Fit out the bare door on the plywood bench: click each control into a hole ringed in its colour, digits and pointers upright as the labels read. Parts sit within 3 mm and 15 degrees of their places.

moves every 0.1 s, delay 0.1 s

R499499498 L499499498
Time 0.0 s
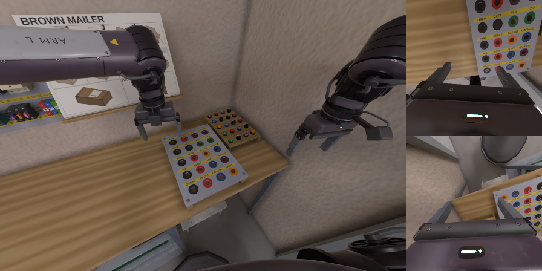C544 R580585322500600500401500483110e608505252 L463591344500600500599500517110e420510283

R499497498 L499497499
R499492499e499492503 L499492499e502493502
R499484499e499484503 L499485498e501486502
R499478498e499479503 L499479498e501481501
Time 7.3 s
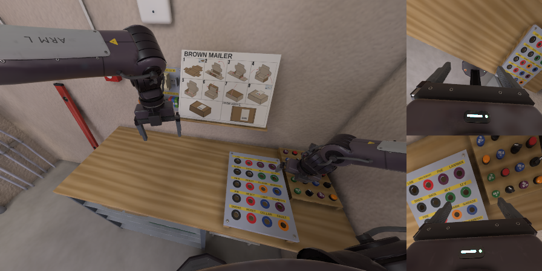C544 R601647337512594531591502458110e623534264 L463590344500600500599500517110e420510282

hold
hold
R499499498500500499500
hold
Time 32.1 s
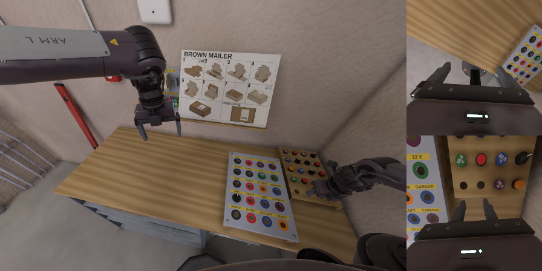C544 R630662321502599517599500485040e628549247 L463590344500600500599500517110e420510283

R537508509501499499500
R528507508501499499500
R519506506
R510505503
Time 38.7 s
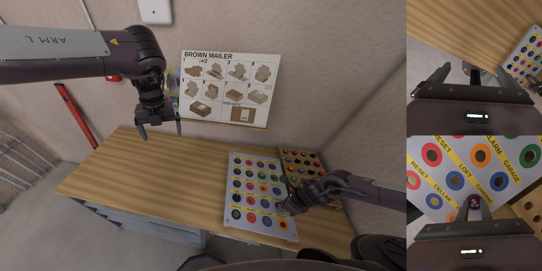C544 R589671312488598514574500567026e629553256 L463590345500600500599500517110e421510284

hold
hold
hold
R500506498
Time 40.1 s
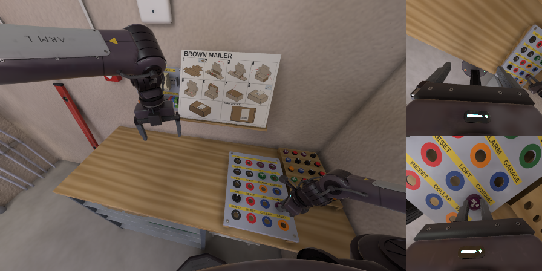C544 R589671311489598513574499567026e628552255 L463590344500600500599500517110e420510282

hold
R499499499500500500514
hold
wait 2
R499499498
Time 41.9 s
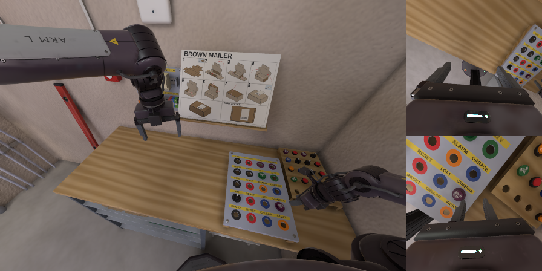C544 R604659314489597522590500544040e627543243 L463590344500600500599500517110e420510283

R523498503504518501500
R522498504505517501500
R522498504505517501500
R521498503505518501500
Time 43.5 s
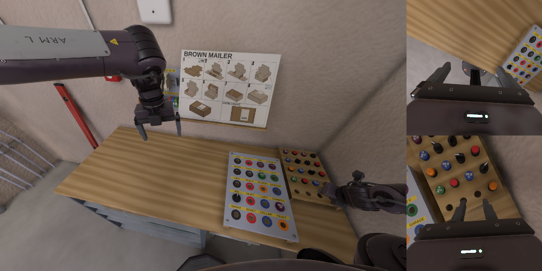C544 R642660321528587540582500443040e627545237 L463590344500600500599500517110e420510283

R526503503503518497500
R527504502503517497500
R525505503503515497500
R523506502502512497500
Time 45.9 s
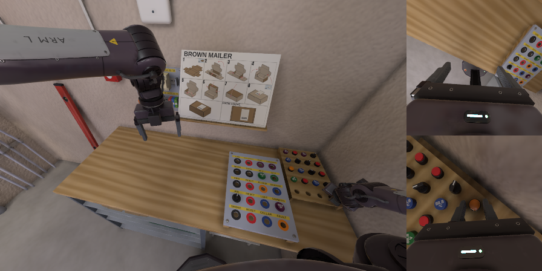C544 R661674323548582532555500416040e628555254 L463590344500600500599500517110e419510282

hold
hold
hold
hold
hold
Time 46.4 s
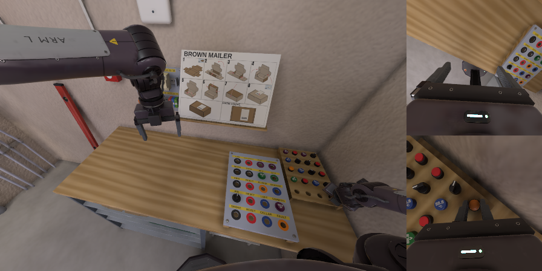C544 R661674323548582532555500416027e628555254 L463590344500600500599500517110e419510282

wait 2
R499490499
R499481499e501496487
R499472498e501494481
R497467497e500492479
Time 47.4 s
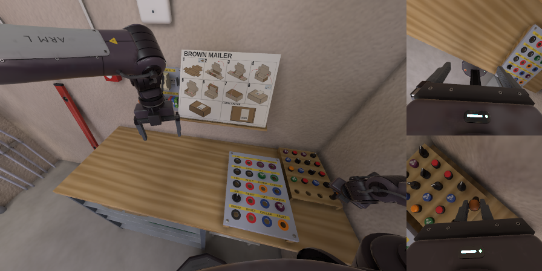C544 R651657321543584532559500419027e628549241 L463590344500600500599500517110e420510283

R453493519494490508500
R455495528494491507500
R457496532495491505500
R459496533497491503500
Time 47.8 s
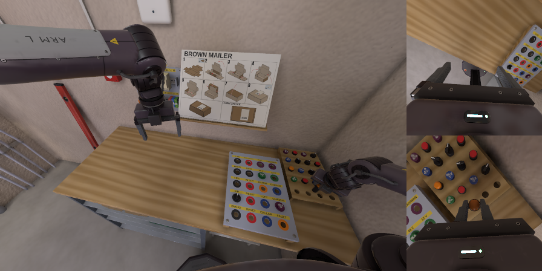C544 R634655330531590530569500428027e628551246 L463590345500600500599500517110e420510283

R458496532499491501500
R456497530501491499500
R454498525503491498500
R452499520505491496500
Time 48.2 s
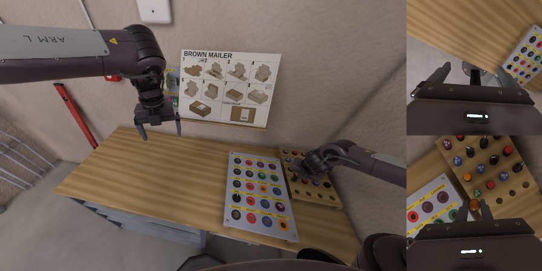C544 R612654346526590534579500439027e627558262 L463590344500600500599500517110e420510282

R450500510507491495500
R450500500508491495500
R452501486507492496500
R457503476506494497500
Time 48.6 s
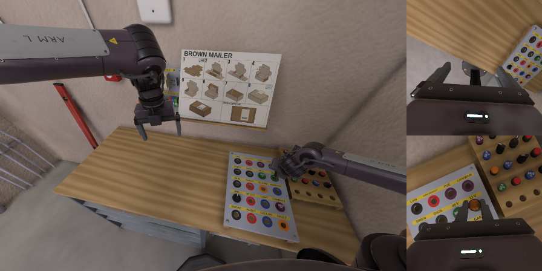C544 R593655348527585545586500449027e626561268 L463590344500600500599500517110e420510282

R464505472504496499500
R473505473502498500500
R481506478501498500500e497502507
R488506485e497501507
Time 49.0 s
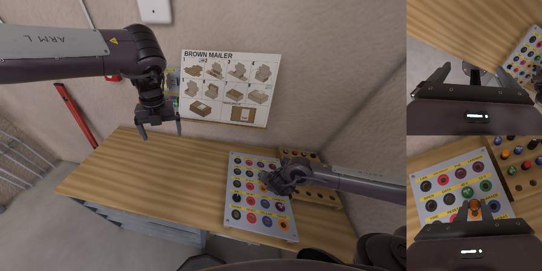C544 R578657336526582551589501454027e625563272 L463590344500600500599500517110e420510282

R494504492e498502505
R497504495e498502503
R499501498e499501502
Re499501502
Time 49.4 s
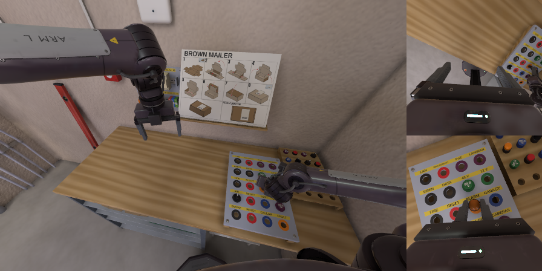C544 R577659334526582551589501455027e624564272 L463590344500600500599500517110e420510282

hold
hold
hold
R499500499500500499500
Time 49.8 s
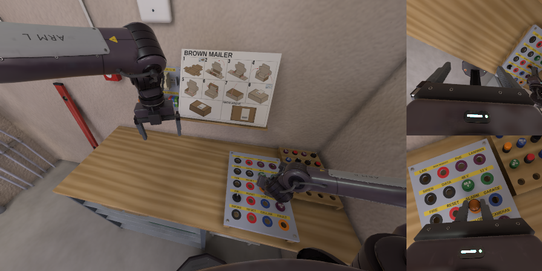C544 R577659334526582551589501455027e624563273 L463589344500600500599500517110e420510282

hold
hold
hold
R500499498
hold
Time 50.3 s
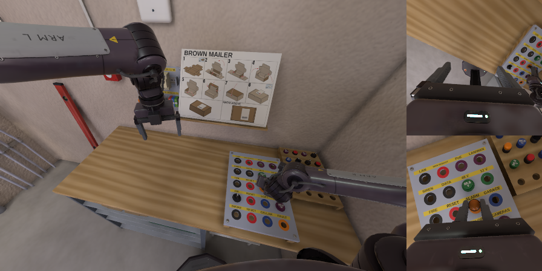C544 R577659334526582551589500455027e624564273 L463589344500600500599500517110e420510282

hold
hold
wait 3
R499502499
R499506498
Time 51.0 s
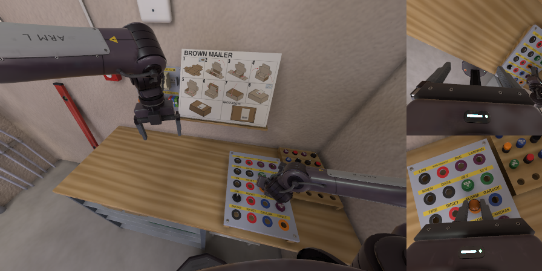C544 R577659334526582551589500455027e624564273 L463589344500600500599500517110e420510282

R500509498
R500510499
R499512499
R499514499
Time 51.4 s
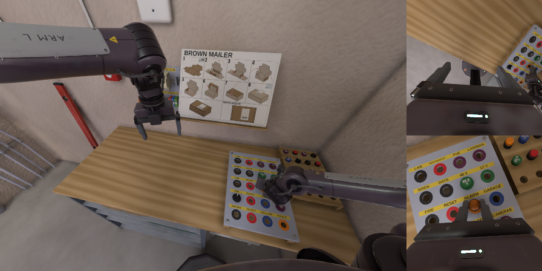C544 R577664334526582551589500455027e623565275 L463589344500600500599500517110e420510282

R499514499
R499513499
R499511499
R499511499
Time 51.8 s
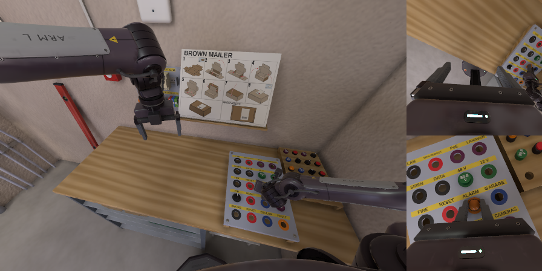C544 R577669334527581552589500454028e623567277 L463589344500600500599500517110e420510283

hold
R499512499
hold
hold
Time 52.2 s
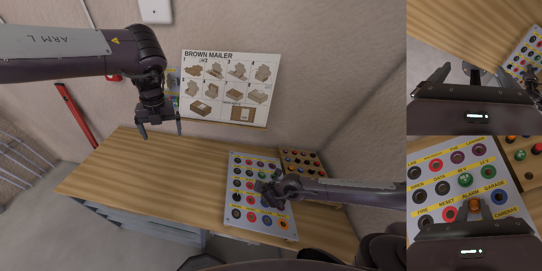C544 R577669335527580553589500454028e623567278 L463590345500600500599500517110e421510284

R499506499
R499501499
R499498499
R499497499
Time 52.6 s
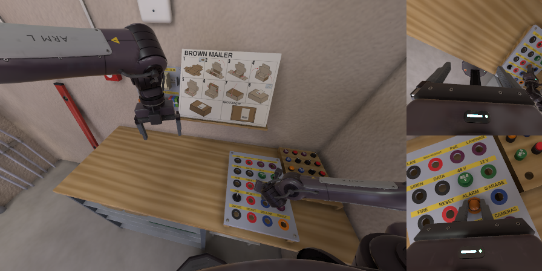C544 R577669333527582551589500454028e623567276 L463590345500600500599500517110e421510282

hold
hold
hold
hold
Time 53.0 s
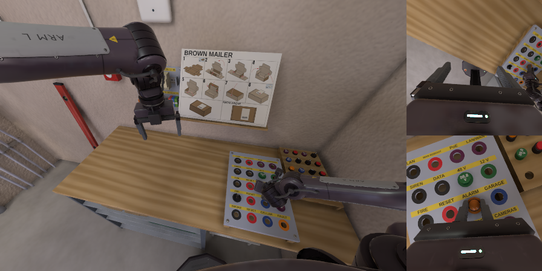C544 R577669333527582551589500454027e623567276 L463589344500600500599500517110e420510282

R499499499500500500500
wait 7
R499499499500500500513
hold
hold
hold
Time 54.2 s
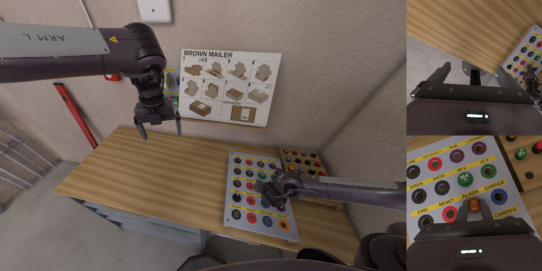C544 R577669334527582551589500454028e623567276 L463589344500600500599500517110e420510282

hold
hold
hold
R500495498
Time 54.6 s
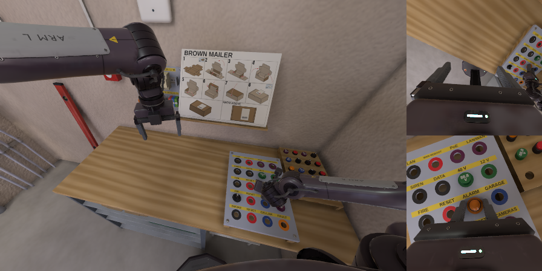C544 R577669334526582551589500454040e623567276 L463589344500600500599500517110e420510282

R500488499
R499482499
R499480499500499500500
R502481506
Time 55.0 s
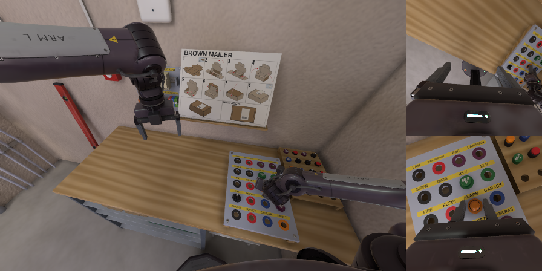C544 R577662334526582551589500455040e624565274 L463589344500600500599500517110e420510282

R508485517500499500500
R514489530499497500500
R518492539497496501500
R521495543496495502500
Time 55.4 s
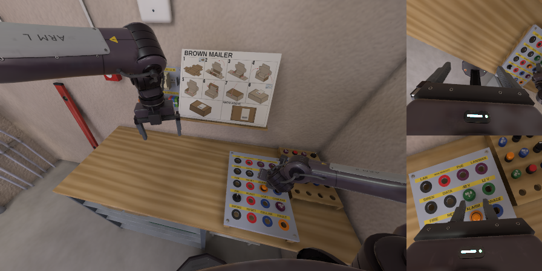C544 R583657346523583550591500458040e624563273 L463589344500600500599500517110e420510282

R522497543495494502500
R523497542494492503500
R525498539492491503500
R527499537491489503500
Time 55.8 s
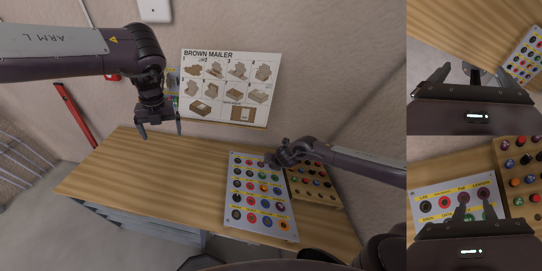C544 R594657365514589543595500469040e622563277 L463589344500600500599500517110e420510282

R528501534491488502500
R529501528491487502500e486500526
R530501520493485501500e487500523
R530500510496484500500
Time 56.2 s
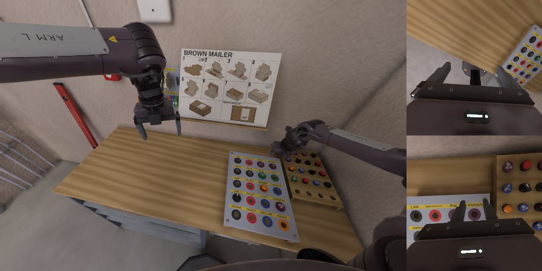C544 R607657378503594533599500490040e617563286 L463589344500600500599500517110e420510281

R528501498500483500500
R526501485504483500500
R524502472506484500500
R519504462506486501500
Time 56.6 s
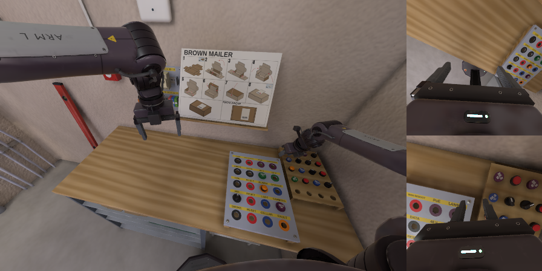C544 R619659373495593536599500515040e622562278 L463589344500600500599500517110e420509281

R514506455506489501500
R508507455504491501500
R504507460502494501500
R501508469501496500500
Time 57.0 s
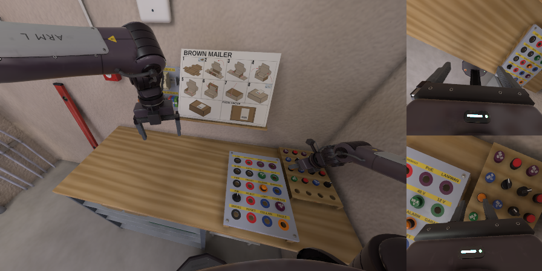C544 R623662355488591540596500529040e627559262 L463589344500600500599500517110e419510282

R501508478
R500506487500499500500
R500504493
hold
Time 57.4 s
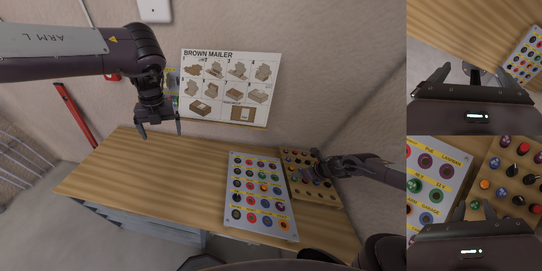C544 R623665348487591540595500531040e628557258 L463589344500600500599500517110e420510282

hold
R499499499
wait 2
R499503498
R499510498
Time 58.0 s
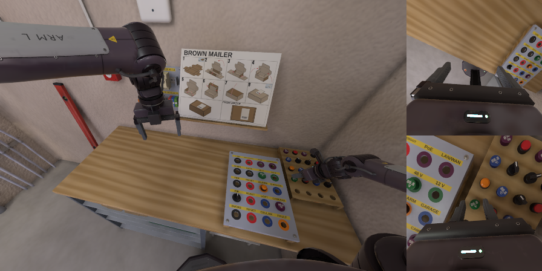C544 R624666348487591540595500531040e628557259 L463589344500600500599500517110e420510282

R499514498
R500514499
R500511499
R499506499
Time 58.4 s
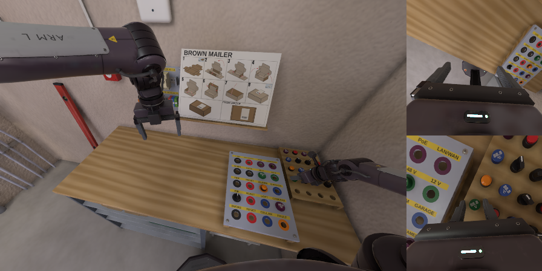C544 R624671348487591540595500531040e627559262 L463589344500600500599500517110e420510282

R499503499
R499500498
hold
R499498499500500500460
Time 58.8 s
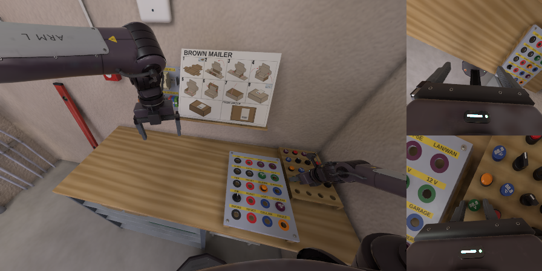C544 R624674348487591540595500531040e627560263 L463589344500600500599500517110e420510282

R499499499
hold
hold
hold
hold
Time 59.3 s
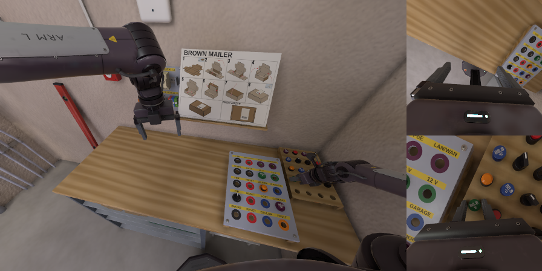C544 R624674348487591540595500531028e627560263 L463589344500600500599500517110e420510282

hold
hold
R499490499
R499480499
R500471499
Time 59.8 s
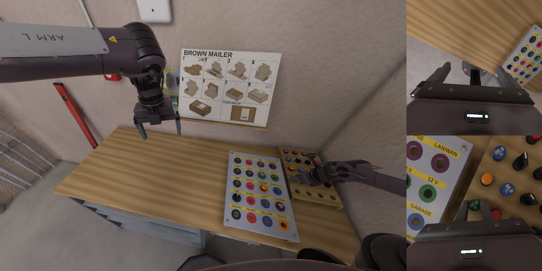C544 R623671348487591540595500531027e627558260 L463589344500600500599500517110e420510282

R499467496
R495470488500501500500
R492477477500503500500
R487484467500507500500e501492468
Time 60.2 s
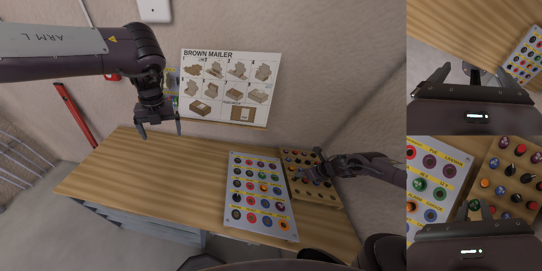C544 R622658345488591540596500530027e628554250 L463589344500600500599500517110e420510282

R482489461500511500500e499493464
R479492466500513501500
R479495475500515501500
R481498486500516500500
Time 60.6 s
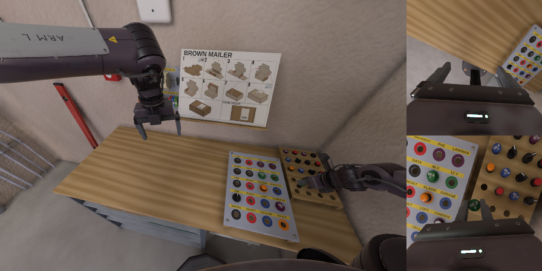C544 R615654331495591542599500513027e628551237 L463589344500600500599500517110e420510283

R483499496500517500500
R484499503500517500500
R484499508500516500500
R484499512500516500500
